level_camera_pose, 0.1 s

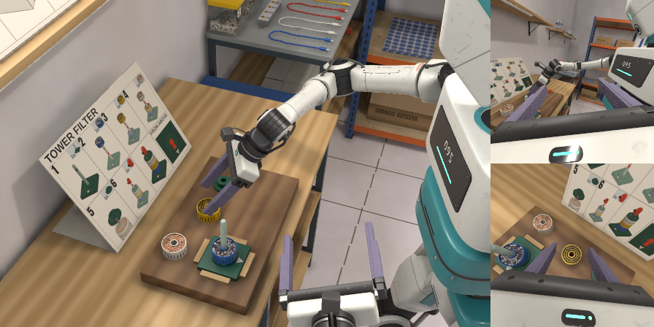R -85 957 892, -59 80 -7, -13 -1 99, 79. L 146 718 574, 8 7 99, 95 -31 -5, 128. Camera 1862, 0 69 73, 100 -1 0
R479739473441580493487499599079 L536680394508507599595469495128

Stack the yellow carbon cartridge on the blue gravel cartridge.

R479740473
